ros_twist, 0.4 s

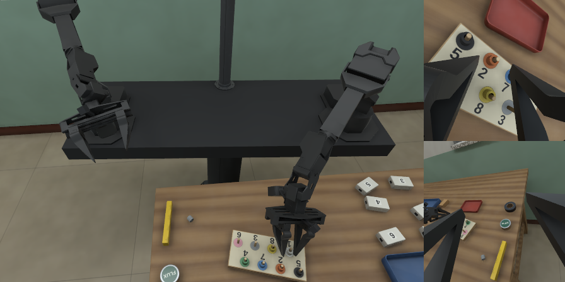R 430 -285 1107, 85 43 -29, 44 -90 -6, 66. L 559 122 875, 61 -16 -77, 14 -94 31, 34. Camera 791 -69 1525, -68 1 -73, 1 100 0

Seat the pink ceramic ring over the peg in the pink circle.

right_twist: {linear: {x: 0.000, y: 0.000, z: 0.000}, angular: {x: 0.00, y: 0.00, z: 0.00}}
right_gripper: {position: 0.066}
left_twist: {linear: {x: -0.088, y: 0.083, z: 0.028}, angular: {x: -0.80, y: 0.60, z: 0.05}}
left_gripper: {position: 0.034}
